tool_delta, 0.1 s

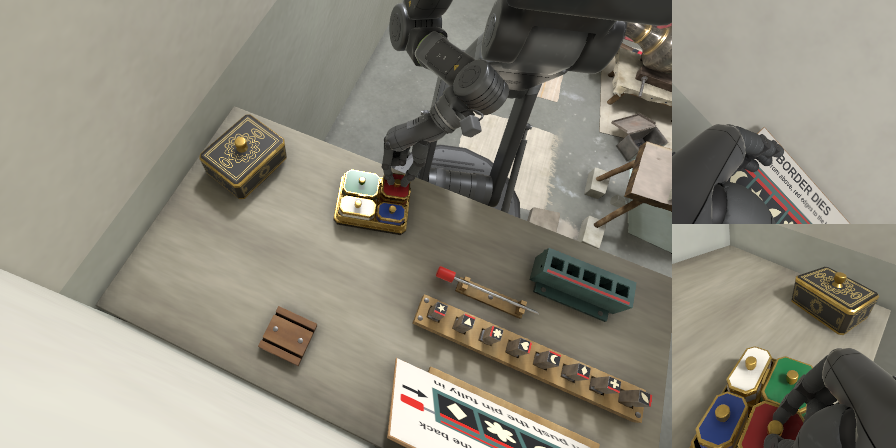R 140 706 409, -7 89 -45, -98 1 18, 3, tips 15 34 124, 16 58 125, 7 45 64, -10 42 57, -22 41 52. L 624 475 144, -99 -2 -13, -13 4 99, 96, tips 15 12 123, 21 -106 124, 4 -106 125, -13 -107 122, -28 -104 102. Base. Camera 1580, 2 91 40, 100 -3 0

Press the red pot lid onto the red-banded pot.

R497500504503500503498t501507498i501494498m500500500r500500499l500500500 L500500500 B500500500
